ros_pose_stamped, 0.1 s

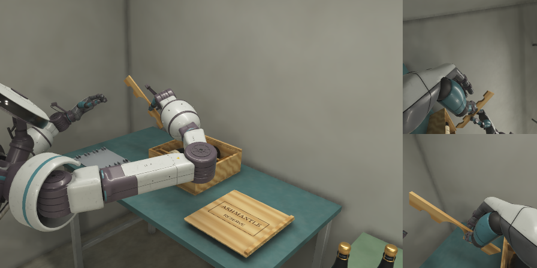R 912 -66 311, 21 72 -66, 97 -10 20, 2, tips 22 46 153, 29 69 154, 6 69 154. L 861 221 312, -4 -92 38, -98 -3 -18, 20, tips 21 -38 153, 30 -78 155, 6 -78 154. Base. Camera -660 -1019 930, 85 37 -38, 41 -91 4
right_pose: {position: {x: 0.9123, y: -0.0662, z: 0.3110}, orientation: {x: -0.649, y: -0.639, z: -0.362, w: 0.199}}
right_gripper: {position: 0.0024}
right_thumb: {thumb_x: 0.0216, thumb_y: 0.0462, thumb_z: 0.1529}
right_index: {index_x: 0.0291, index_y: 0.0693, index_z: 0.1540}
right_middle: {middle_x: 0.0056, middle_y: 0.0687, middle_z: 0.1542}
left_pose: {position: {x: 0.8608, y: 0.2214, z: 0.3123}, orientation: {x: 0.342, y: -0.437, z: 0.633, w: 0.540}}
left_gripper: {position: 0.0200}
left_thumb: {thumb_x: 0.0212, thumb_y: -0.0378, thumb_z: 0.1534}
left_index: {index_x: 0.0301, index_y: -0.0785, index_z: 0.1546}
left_middle: {middle_x: 0.0056, middle_y: -0.0780, middle_z: 0.1542}
base: {forward: 0.0000, left: 0.0000, turn_left: 0.000}

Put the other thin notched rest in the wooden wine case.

right_pose: {position: {x: 0.9267, y: -0.1206, z: 0.3103}, orientation: {x: -0.685, y: -0.638, z: -0.326, w: 0.135}}
right_gripper: {position: 0.0000}
right_thumb: {thumb_x: 0.0226, thumb_y: 0.0643, thumb_z: 0.1468}
right_index: {index_x: 0.0289, index_y: 0.0583, index_z: 0.1496}
right_middle: {middle_x: 0.0062, middle_y: 0.0618, middle_z: 0.1508}
left_pose: {position: {x: 0.8606, y: 0.2210, z: 0.3118}, orientation: {x: 0.342, y: -0.437, z: 0.632, w: 0.540}}
left_gripper: {position: 0.0199}
left_thumb: {thumb_x: 0.0212, thumb_y: -0.0380, thumb_z: 0.1534}
left_middle: {middle_x: 0.0056, middle_y: -0.0775, middle_z: 0.1542}
base: {forward: 0.0001, left: 0.0000, turn_left: 0.000}
